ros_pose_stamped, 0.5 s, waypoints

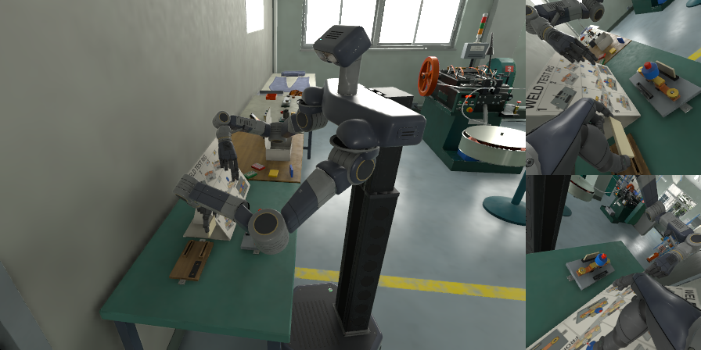R 418 -258 193, 0 0 -100, -17 98 0, 96, tips 15 -12 123, 24 106 124, 6 106 125, -10 40 66, -21 39 60. L 507 27 144, 1 0 -100, 27 96 1, 49, tips 15 -3 124, 15 -90 125, 6 -44 63, -10 -42 56, -22 -42 51. Base. Camera 404 918 805, -9 -88 -47, -99 11 -2
right_pose: {position: {x: 0.4178, y: -0.2580, z: 0.1931}, orientation: {x: -0.087, y: 0.996, z: 0.002, w: 0.001}}
right_gripper: {position: 0.0960}
right_thumb: {thumb_x: 0.0150, thumb_y: -0.0119, thumb_z: 0.1227}
right_index: {index_x: 0.0241, index_y: 0.1056, index_z: 0.1243}
right_middle: {middle_x: 0.0064, middle_y: 0.1060, middle_z: 0.1255}
right_ring: {ring_x: -0.0097, ring_y: 0.0402, ring_z: 0.0664}
right_little: {little_x: -0.0208, little_y: 0.0394, little_z: 0.0595}
left_pose: {position: {x: 0.5070, y: 0.0271, z: 0.1438}, orientation: {x: 0.138, y: 0.990, z: 0.002, w: 0.002}}
left_gripper: {position: 0.0491}
left_thumb: {thumb_x: 0.0155, thumb_y: -0.0031, thumb_z: 0.1243}
left_index: {index_x: 0.0149, index_y: -0.0900, index_z: 0.1253}
left_middle: {middle_x: 0.0061, middle_y: -0.0444, middle_z: 0.0629}
left_ring: {ring_x: -0.0104, ring_y: -0.0420, ring_z: 0.0563}
left_little: {little_x: -0.0219, little_y: -0.0419, little_z: 0.0506}
base: {forward: 0.0000, left: 0.0000, turn_left: 0.000}

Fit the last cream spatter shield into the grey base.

right_pose: {position: {x: 0.4178, y: -0.2583, z: 0.1932}, orientation: {x: -0.087, y: 0.996, z: 0.003, w: 0.001}}
right_thumb: {thumb_x: 0.0150, thumb_y: -0.0117, thumb_z: 0.1230}
right_index: {index_x: 0.0240, index_y: 0.1057, index_z: 0.1248}
right_middle: {middle_x: 0.0063, middle_y: 0.1061, middle_z: 0.1254}
right_ring: {ring_x: -0.0098, ring_y: 0.0402, ring_z: 0.0665}
right_little: {little_x: -0.0205, little_y: 0.0394, little_z: 0.0595}
left_pose: {position: {x: 0.4432, y: -0.0177, z: 0.1589}, orientation: {x: 0.134, y: 0.991, z: 0.000, w: -0.001}}
left_gripper: {position: 0.0336}
left_thumb: {thumb_x: 0.0151, thumb_y: -0.0126, thumb_z: 0.1246}
left_index: {index_x: 0.0158, index_y: -0.0817, index_z: 0.1262}
left_ring: {ring_x: -0.0106, ring_y: -0.0423, ring_z: 0.0562}
left_little: {little_x: -0.0215, little_y: -0.0419, little_z: 0.0505}
base: {forward: 0.0001, left: -0.0001, turn_left: 0.000}
